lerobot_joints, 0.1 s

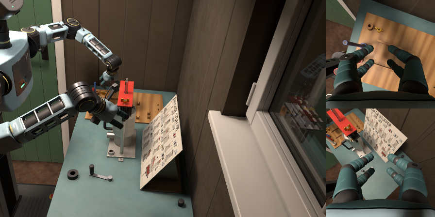R joints 81 74 -55 98 -70 75 -114, 534 -290 1219, 46 54 -71, 76 -65 0, 28, tips 19 -22 131, 19 22 131, -19 22 131, -19 -23 131. L joints 88 63 -108 100 -109 93 58, 434 411 926, -13 43 -89, 95 31 1, 30, tips 19 23 131, 19 -23 131, -19 -23 131, -19 23 131. Torso joints 751. Base. Camera 571 -1144 1870, 11 82 -57, 99 -4 13
{"right_j1.pos": 80.9, "right_j2.pos": 73.7, "right_j3.pos": -54.8, "right_j4.pos": 98.2, "right_j5.pos": -70.4, "right_j6.pos": 75.3, "right_j7.pos": -114.0, "right_grip.pos": 25, "right_thumb_x.pos": 18.7, "right_thumb_y.pos": -22.2, "right_thumb_z.pos": 130.9, "right_index_x.pos": 18.6, "right_index_y.pos": 22.3, "right_index_z.pos": 130.8, "right_middle_x.pos": -18.6, "right_middle_y.pos": 22.2, "right_middle_z.pos": 130.8, "right_ring_x.pos": -18.6, "right_ring_y.pos": -22.6, "right_ring_z.pos": 130.9, "left_j1.pos": 88.0, "left_j2.pos": 63.4, "left_j3.pos": -107.8, "left_j4.pos": 99.9, "left_j5.pos": -109.5, "left_j6.pos": 92.8, "left_j7.pos": 57.8, "left_grip.pos": 26, "left_thumb_x.pos": 18.8, "left_thumb_y.pos": 23.0, "left_thumb_z.pos": 131.2, "left_index_x.pos": 18.6, "left_index_y.pos": -22.7, "left_index_z.pos": 131.3, "left_middle_x.pos": -18.6, "left_middle_y.pos": -23.0, "left_middle_z.pos": 131.0, "left_ring_x.pos": -18.6, "left_ring_y.pos": 23.4, "left_ring_z.pos": 131.2, "t1.pos": 751.4, "forward.pos": 0.0, "left.pos": 0.0, "turn_left.pos": 0.0}

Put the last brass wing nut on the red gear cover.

{"right_j1.pos": 80.9, "right_j2.pos": 73.7, "right_j3.pos": -54.8, "right_j4.pos": 98.1, "right_j5.pos": -70.4, "right_j6.pos": 75.4, "right_j7.pos": -113.9, "right_grip.pos": 26, "right_thumb_x.pos": 18.7, "right_thumb_y.pos": -22.2, "right_thumb_z.pos": 130.9, "right_index_x.pos": 18.6, "right_index_y.pos": 22.4, "right_index_z.pos": 130.7, "right_middle_x.pos": -18.6, "right_middle_y.pos": 22.9, "right_middle_z.pos": 131.0, "right_ring_x.pos": -18.6, "right_ring_y.pos": -22.6, "right_ring_z.pos": 130.9, "left_j1.pos": 80.7, "left_j2.pos": 58.5, "left_j3.pos": -109.4, "left_j4.pos": 79.2, "left_j5.pos": -104.4, "left_j6.pos": 90.7, "left_j7.pos": 65.4, "left_grip.pos": 27, "left_thumb_x.pos": 18.8, "left_thumb_y.pos": 23.0, "left_thumb_z.pos": 131.3, "left_index_x.pos": 18.6, "left_index_y.pos": -22.7, "left_index_z.pos": 131.3, "left_middle_x.pos": -18.6, "left_middle_y.pos": -24.0, "left_middle_z.pos": 130.7, "left_ring_x.pos": -18.6, "left_ring_y.pos": 23.6, "left_ring_z.pos": 130.7, "t1.pos": 750.9, "forward.pos": 0.0, "left.pos": 0.0, "turn_left.pos": 0.0}
